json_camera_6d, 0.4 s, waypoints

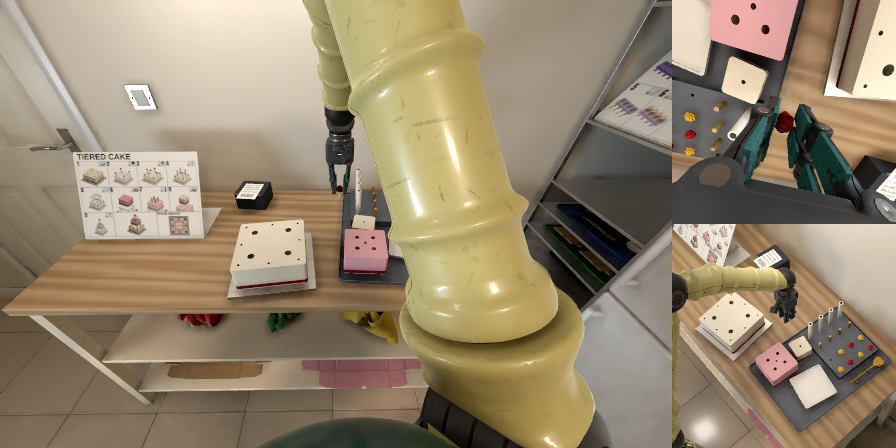R 12 -123 823, 0 78 62, -100 -4 5, 21. Base. Head -37 38. Camera 616, 0 -78 -62
{"arm": {"position": [0.012, -0.123, 0.823], "rotation": [-0.067, 0.622, -0.780, -0.998, -0.042, 0.053], "gripper": 0.021}, "base": [0.000, 0.000, 0.000], "head": [-0.651, 0.668]}

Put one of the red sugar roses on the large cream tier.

{"arm": {"position": [-0.133, -0.106, 0.789], "rotation": [-0.067, 0.621, -0.781, -0.998, -0.045, 0.050], "gripper": 0.011}, "base": [0.000, 0.000, 0.000], "head": [-0.649, 0.668]}
